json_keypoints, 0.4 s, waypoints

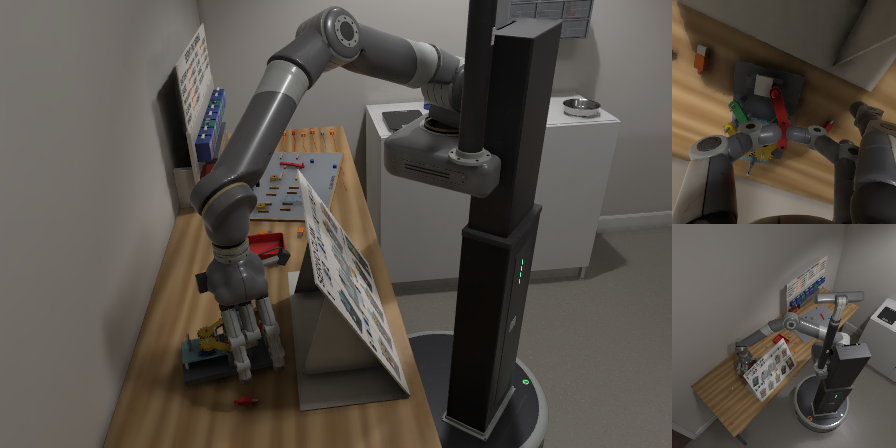R 126 692 937, 1 -1 -100, -88 47 -2, 5, tips 0 -15 159, 30 94 176, 0 13 161, -30 95 176. Base. Camera -486 1220 1611, 52 -70 -50, -81 -58 -4
{"arm": {"points": [124.6, 692.7, 1057.1, 137.4, 685.7, 937.4, 115.1, 697.4, 936.9], "thumb": [0.0, -15.5, 158.7], "index": [30.3, 94.4, 176.2], "middle": [0.0, 13.0, 160.5], "ring": [-30.3, 94.6, 176.3]}, "base": [0.0, 0.0, 0.000]}

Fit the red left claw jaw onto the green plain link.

{"arm": {"points": [124.5, 692.7, 1049.1, 135.1, 686.9, 929.3, 117.4, 696.2, 929.0], "thumb": [0.0, -6.7, 153.5], "middle": [0.0, 1.3, 154.0], "ring": [-30.3, 94.2, 176.5]}, "base": [0.0, 0.1, 0.000]}
